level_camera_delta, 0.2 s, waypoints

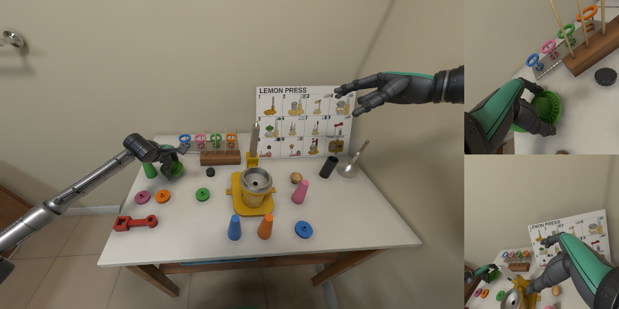R 288 181 390, -83 56 8, 10 1 100, 94, tips 15 -8 124, 24 101 126, 6 101 125, -10 40 66, -21 39 60. L -227 482 441, -1 100 1, 5 1 -100, 80, tips 15 1 125, 24 -95 127, 6 -94 125, -10 -41 57, -22 -41 52. Base. Camera 524, 1 68 73, 100 -1 0

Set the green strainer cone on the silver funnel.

R500500500500500500501t500499500i500499500m500500500r500500500l500500500 L525473473500511498485t500485501i500503501m500513499r500499499l500500500 B500500500
